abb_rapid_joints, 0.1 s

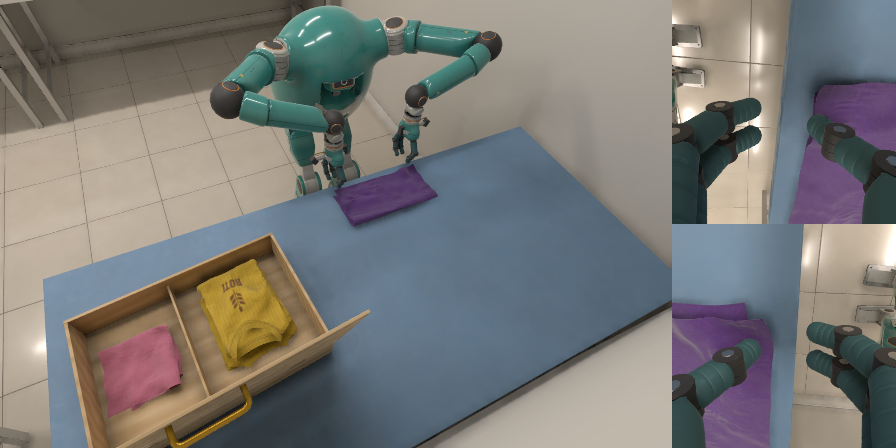R joints 121 70 -96 126 -91 68 77, 433 -149 41, 10 4 -99, -99 -8 -10, 33, tips 0 -26 146, 12 24 147, -12 24 146. L joints 118 68 -92 129 87 -72 -89, 419 132 41, 11 -3 -99, 99 6 11, 33, tips 0 26 146, 12 -24 147, -12 -24 147. Torso joints 387. Base. Camera 1208 -562 1030, -50 28 -82, 42 91 5
T_ROB_R: MoveAbsJ [120.9,70.5,-96.3,126.4,-90.9,68.0,77.1], vmax, fine, tool0;
T_ROB_R: g_MoveTo 32.9;
T_ROB_R: Set_thumb [0.0,-25.7,145.6];
T_ROB_R: Set_index [11.5,24.4,146.8];
T_ROB_R: Set_middle [-11.5,24.2,146.4];
T_ROB_L: MoveAbsJ [117.9,67.7,-91.5,128.7,86.7,-71.8,-89.2], vmax, fine, tool0;
T_ROB_L: g_MoveTo 33.1;
T_ROB_L: Set_thumb [0.0,25.8,145.8];
T_ROB_L: Set_index [11.5,-24.5,146.8];
T_ROB_L: Set_middle [-11.5,-24.4,147.0];
Set_torso [386.8];
Set_base [0.0,0.0,0.0];

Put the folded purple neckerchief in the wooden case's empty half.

T_ROB_R: MoveAbsJ [124.2,71.2,-96.3,126.4,-86.7,69.4,75.8], vmax, fine, tool0;
T_ROB_R: g_MoveTo 39.5;
T_ROB_R: Set_thumb [0.0,-29.2,145.6];
T_ROB_R: Set_index [11.5,27.9,146.8];
T_ROB_R: Set_middle [-11.5,27.6,146.4];
T_ROB_L: MoveAbsJ [120.1,68.6,-90.0,128.7,90.8,-73.6,-90.3], vmax, fine, tool0;
T_ROB_L: g_MoveTo 38.3;
T_ROB_L: Set_thumb [0.0,28.7,145.8];
T_ROB_L: Set_index [11.5,-27.4,146.8];
T_ROB_L: Set_middle [-11.5,-27.3,147.0];
Set_torso [385.9];
Set_base [0.1,0.0,0.0];
